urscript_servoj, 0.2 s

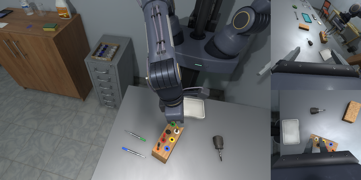R joints -22 64 -1 57 2 65 94, 572 72 139, -10 33 -94, 96 29 0, 22. L joints 45 2 -11 134 68 55 59, 352 321 220, 73 -45 -51, -30 -88 36, 110. Torso joints 519. Camera 888 75 632, -57 -32 -75, -45 89 -3
servoj([-0.3786, 1.1163, -0.0163, 0.9964, 0.0426, 1.1263, 1.6475]) # right
rq_move(205) # right
servoj([0.7904, 0.0306, -0.2004, 2.3327, 1.1903, 0.9536, 1.0363]) # left
rq_move(0) # left
set_torso([0.519])

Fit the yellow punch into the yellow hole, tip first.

servoj([-0.3735, 1.1291, -0.0163, 0.9967, 0.0432, 1.1135, 1.6425]) # right
